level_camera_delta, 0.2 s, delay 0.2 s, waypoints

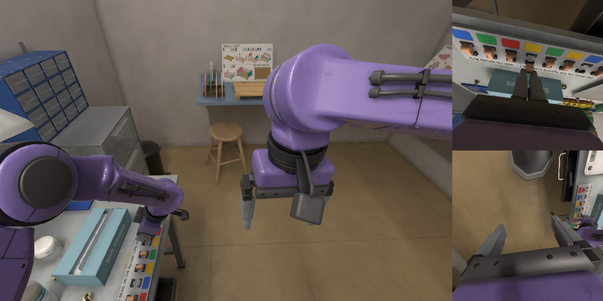R 85 293 211, 0 100 0, -100 0 -7, 94. L -264 612 371, -50 86 -2, 3 -1 -100, 9. Base. Camera 669, 0 60 80, 100 0 0

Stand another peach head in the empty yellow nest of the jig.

R500500500 L499506499500500500498 B500500500
